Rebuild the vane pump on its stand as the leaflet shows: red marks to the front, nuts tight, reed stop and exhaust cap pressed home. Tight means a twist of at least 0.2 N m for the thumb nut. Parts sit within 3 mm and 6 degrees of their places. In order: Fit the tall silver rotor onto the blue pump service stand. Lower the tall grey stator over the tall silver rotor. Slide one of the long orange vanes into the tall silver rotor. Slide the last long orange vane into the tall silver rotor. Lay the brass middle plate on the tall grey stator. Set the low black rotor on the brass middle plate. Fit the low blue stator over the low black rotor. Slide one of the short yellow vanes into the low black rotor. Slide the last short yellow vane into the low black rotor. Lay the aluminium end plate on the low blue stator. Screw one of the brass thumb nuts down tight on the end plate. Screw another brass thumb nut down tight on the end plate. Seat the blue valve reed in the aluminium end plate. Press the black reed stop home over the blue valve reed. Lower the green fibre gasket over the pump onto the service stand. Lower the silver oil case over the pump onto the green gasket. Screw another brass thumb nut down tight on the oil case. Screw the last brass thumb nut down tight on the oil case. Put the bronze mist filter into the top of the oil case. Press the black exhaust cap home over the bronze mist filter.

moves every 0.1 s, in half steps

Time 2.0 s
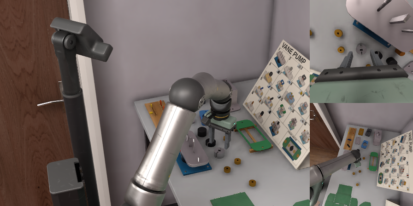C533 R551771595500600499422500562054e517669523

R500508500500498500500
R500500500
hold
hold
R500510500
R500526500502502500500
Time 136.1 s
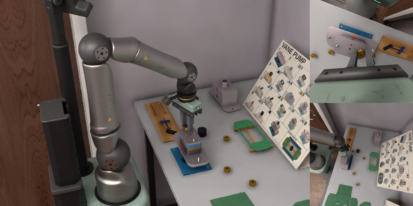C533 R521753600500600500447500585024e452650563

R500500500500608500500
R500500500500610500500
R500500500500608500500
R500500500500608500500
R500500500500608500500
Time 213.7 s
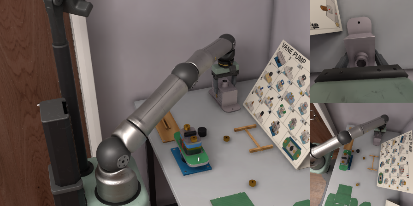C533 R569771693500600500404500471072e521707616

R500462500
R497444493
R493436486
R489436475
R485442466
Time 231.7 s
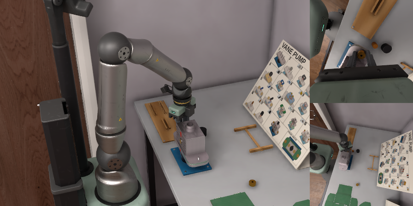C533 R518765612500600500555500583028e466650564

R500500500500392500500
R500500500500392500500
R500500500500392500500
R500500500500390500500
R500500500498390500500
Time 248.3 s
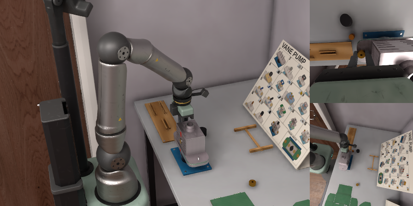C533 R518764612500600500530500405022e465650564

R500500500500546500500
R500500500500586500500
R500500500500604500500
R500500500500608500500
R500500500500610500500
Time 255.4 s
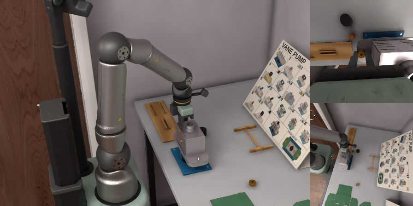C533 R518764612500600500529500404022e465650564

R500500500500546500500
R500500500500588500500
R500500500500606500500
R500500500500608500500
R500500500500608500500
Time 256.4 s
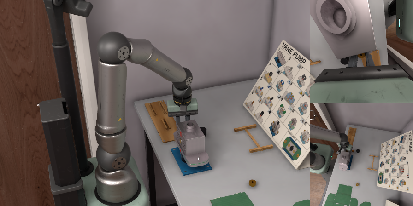C533 R518765612500600500400500504022e465650564

R500500500500608500500
R500500500500608500500
R500500500500608500500
R500500500500608500500
R500500500500610500500
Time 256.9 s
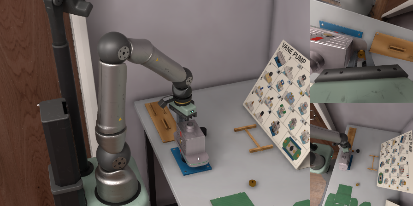C533 R518765612500600500452500588022e465650564

R500500500500610500500
R500500500502608500500
R500500500500608500500
R500500500500610500500
R500500500500612498500
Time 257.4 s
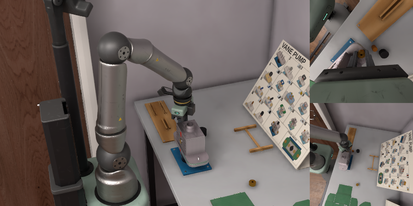C533 R518765612500600500551500586023e466650564

R500500500500612498500
R500500500502612500500
R500500500502612500500
R500500500500612500500
R500500500500610500500
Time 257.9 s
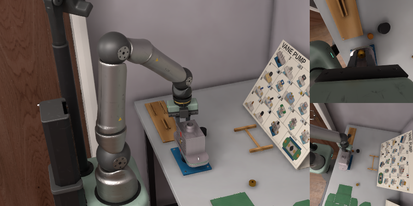C533 R518765612500600500600500499025e465650564

R500500500500604500500
R500500500500566500500
hold
hold
hold
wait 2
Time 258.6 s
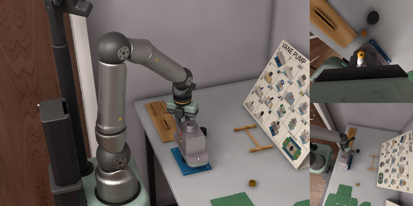C533 R518765612500600500592500461023e465650564

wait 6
R500500500500500500500
hold
hold
hold
hold
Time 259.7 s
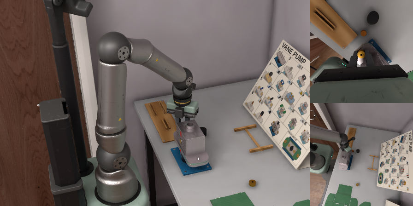C533 R518765612500600500592500460022e465650564

hold
hold
hold
hold
hold
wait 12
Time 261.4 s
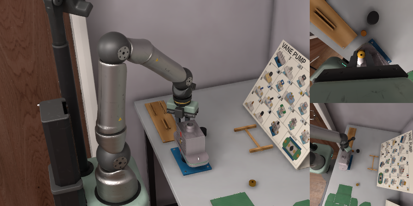C533 R518765612500600500592500460022e465650564

hold
hold
hold
hold
hold
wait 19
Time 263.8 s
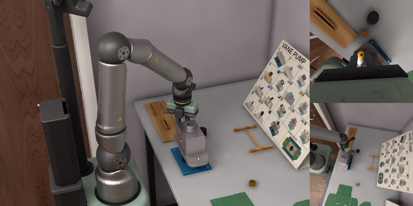C533 R518765612500600500592500460022e465650564

R500500500500500500510
R500500500500500500506
hold
hold
R500488500
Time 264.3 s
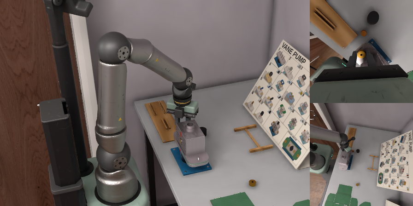C533 R518764612500600500592500460028e465650564

R500468500
R500444500
R500424500
R500418498500498500500
R503428495
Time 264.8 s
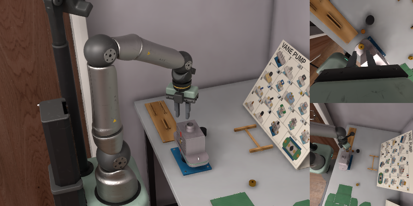C533 R518746612500600500592500461028e456650559

R510444490500494500500
R520456482500486500500
R529466469500478500500
R540478459500468500500
R548490451498452500500
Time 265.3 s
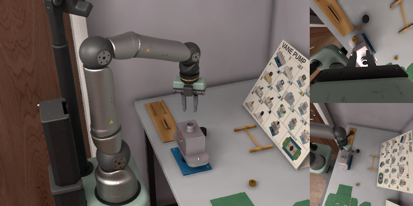C533 R526737604500600500598500482028e453650557

R557502443498436500500
R561512436500424500500
R564520432500416500500
R566526432498414500510
R566530432498412500500
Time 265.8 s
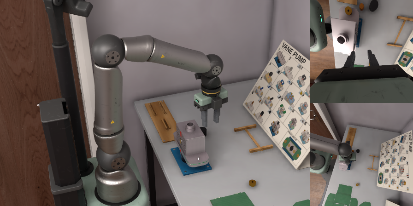C533 R543741586500600500584500555038e462650559

R566530432500412500500
R564530432500412500500
R564534432500412498500
R563536434498412498500
R561542436498414498500
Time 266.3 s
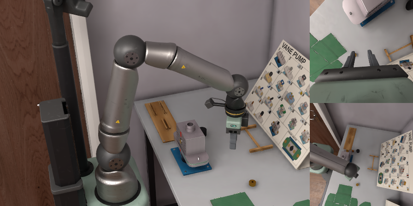C533 R561751567500600500515500599038e478652561

R558546441498416500500
R552550448500424500500
R544554456500438500500
R534558464498456498500
R524558475498470498500
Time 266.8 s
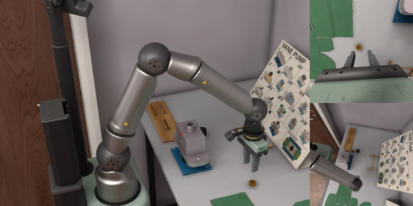C533 R573766555500600500458500591038e496658559

R516554483500482500500
R508544492
R502526498
R500510500
hold
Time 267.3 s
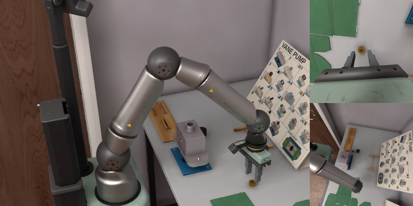C533 R575774553500600500453500588038e502661558

hold
hold
R500514500
R500526500
R502530500
R500528500
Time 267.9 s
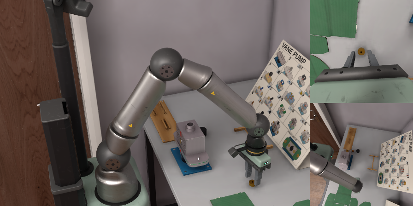C533 R575778553500600500453500589038e505663558

R500526500
R500518500
R500510500
R500504500500498500462
hold
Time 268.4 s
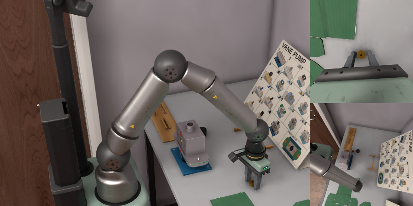C533 R575783553500600500453500588024e507664558

hold
hold
R500496500
R500482500
R498464500
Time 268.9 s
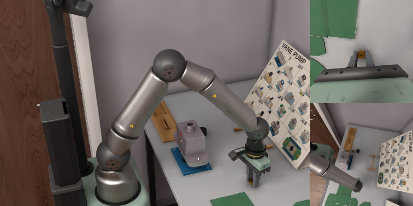C533 R575780553500600500453500588023e506664557

R491450502500490498500
R482444506500474500500
R469448512500446500500
R458456515500422500500
R449462518500410500500
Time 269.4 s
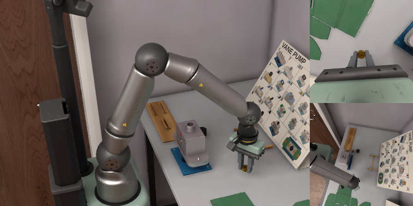C533 R567766556501600500417500557023e494657556

R449468520500404502500
R447476519498402502500
R444480521500404500500
R444482523500404500500
R444484523500402500500
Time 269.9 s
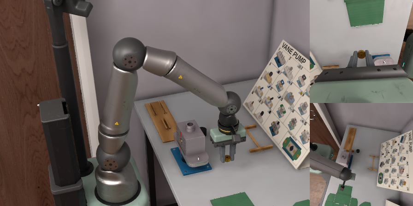C533 R552760562501600500406501467023e478652556

R442484520500402502500
R442486520500404502500
R440488522500406500500
R438490523500412500500
R442498522500436500500
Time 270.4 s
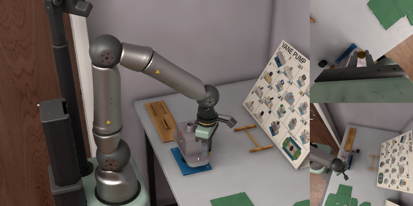C533 R535757568501600500464500407023e460650559

R453506518500464500500
R471516510500484500500
R487520503
R498514502502500502500
hold
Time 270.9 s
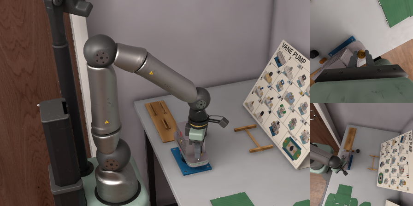C533 R529761570500600500475500403023e456650559

R500500500500500500500
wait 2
R500504500
R500508500
R500510500
R500512500
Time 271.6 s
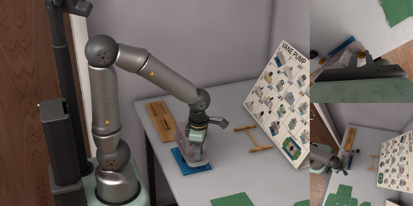C533 R529762570500600500475500403023e457650559

R500514500
R500514500
R500508500
R500504500
hold
hold
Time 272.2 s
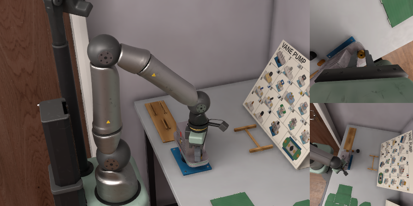C533 R529764570500600500474500403022e459650559

R500504500500546500500
R500504500500592500500
R500504500500608500500
R500504500500610500500
R500504500500610500500
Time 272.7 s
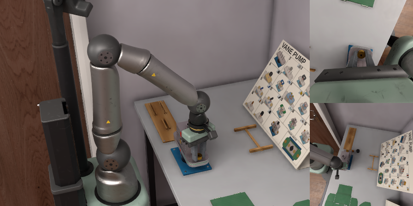C533 R529764570500600500410500457022e459650559

R500504500500610500500
R500504500500608500500
R500504500502610500500
R500504500502612500500
R500504500500610500500
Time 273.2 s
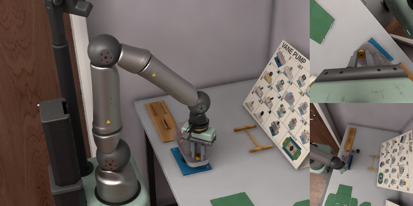C533 R530764570500600500417500556022e459650559

R500504500500610500500
R500504500500610500500
R500504500500610500500
R500504500500610500500
R500504500500610498500
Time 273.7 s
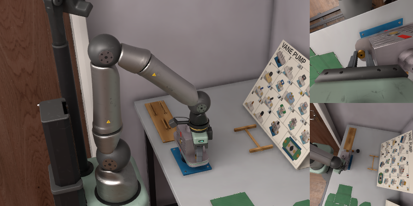C533 R530764570500600500506500600022e459650560

R500504500500610498500
R500504500502610500500
R500504500502610500500
R500504500500610500500
R500504500500612500500
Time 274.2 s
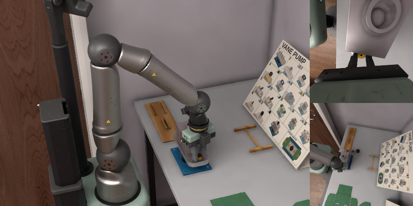C533 R530764570500600500589500545022e459650560

R500504500502610498500
R500504500502610498500e500500508
R500504500500610500500
R500504500500610500500
R500504500500610500500
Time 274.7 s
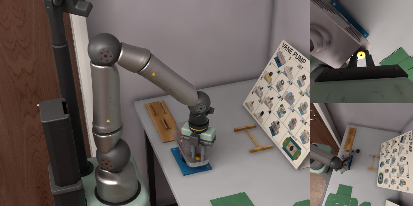C533 R529764570500600500584500446022e459650561

R500504500500602500500
R500504500500564498500
hold
R500504500500504500500
hold
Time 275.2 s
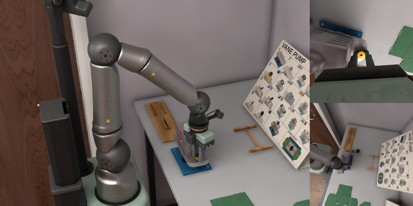C533 R529764570500600500557500418022e459650561

R500504500500500500510
R500504500500500500506
R500502500500494500500
R500500500500454500500
R500500500500412500500
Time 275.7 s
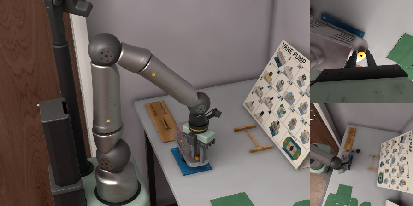C533 R529765570500600500576500434028e459650561

R500500500500396500500
R500500500500392500500
R500500500500390500500
R500500500500392500500
R500500500500392500500
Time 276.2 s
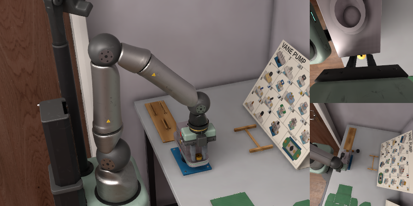C533 R529765570500600500595500531028e459650561

R500500500500392500500
R500500500498390500500
R500500500498392500500
R500500500500392500500
R500500500500392500500
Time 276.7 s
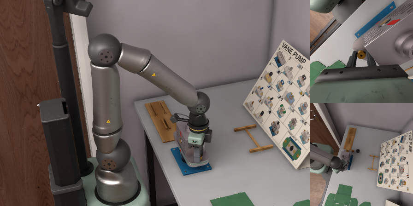C533 R529765570501600500521500598028e459650560

R500500500500392500500
R500500500500390500500
R500500500498392500500
R500498500498392500500
R500498500500392500500
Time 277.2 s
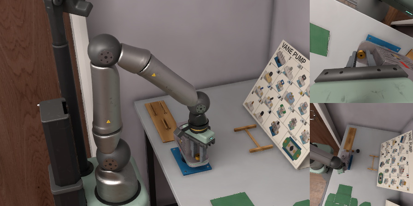C533 R529765570501600500426500567028e459650559

R500500500500390500500
R500500500498390500500
R500500500498392500500
R500500500500392500500
R500500498500392500500
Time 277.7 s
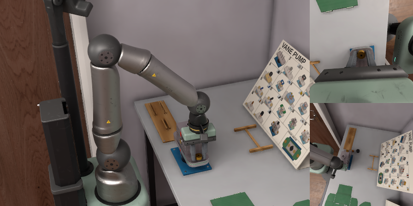C533 R529765570500600500405500470028e459650559

R500500500498392500500
R500500500498390500500
R500500500500390500500
R500500500500400500500
R500500500500438500500
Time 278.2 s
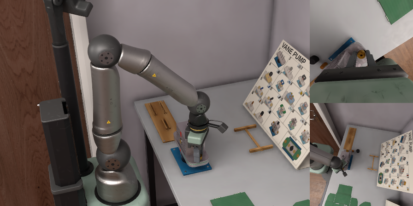C533 R529765570500600500471500404028e459650558

hold
hold
R500500500500500500500
R500500500500500500472
hold
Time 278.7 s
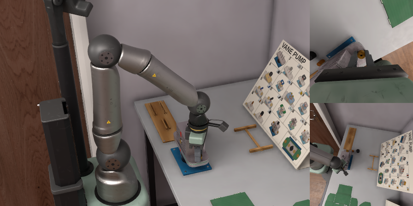C533 R530765570500600500475500403023e459650558

hold
hold
R500500500500526500500
R500500500500570500500
R500500500500598500500
R500500500500606500500
